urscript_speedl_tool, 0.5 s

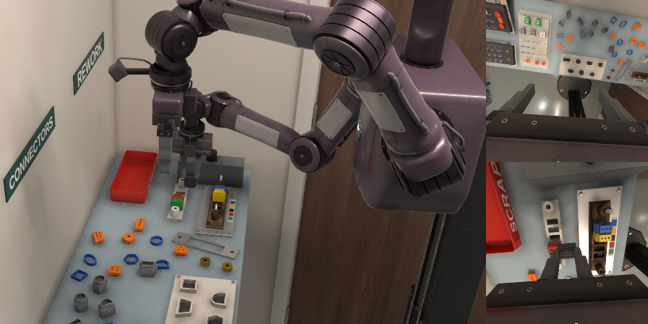R -70 1029 1674, 1 100 0, 100 -1 -6, 25. L -85 617 1081, 0 100 0, 1 0 100, 110. Base. Camera 1138, 4 51 86, 100 -7 0

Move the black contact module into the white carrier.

speedl(in_tool([0.010, -0.056, 0.028, 0.00, 0.00, 0.00]), a=5) # right
rq_move(255) # right
speedl(in_tool([-0.001, 0.000, 0.000, 0.00, 0.00, 0.00]), a=5) # left
rq_move(0) # left
set_base([0.000, 0.000, 0.000])
